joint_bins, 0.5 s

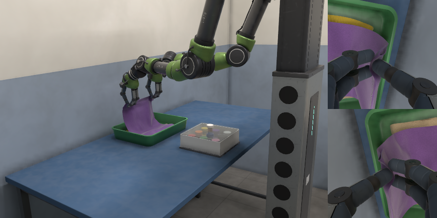R joints -16 14 78 -24 -40 -149, 662 -96 182, 28 0 -96, -96 6 -28, 0, tips 0 4 141, 12 16 145, -12 16 145. L joints -16 13 78 -26 -40 -148, 662 98 182, 28 0 -96, 96 7 28, 0, tips 0 -4 142, 12 -18 145, -12 -18 146. Torso joints 795. Base. Camera -417 1225 555, 58 -77 -26, -80 -59 -3

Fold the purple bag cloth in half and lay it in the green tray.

129 138 106 126 137 132 0 128 128 128 128 128 128 128 128 128 130 137 106 124 138 133 0 128 128 128 128 128 128 128 128 128 128 128 128 128
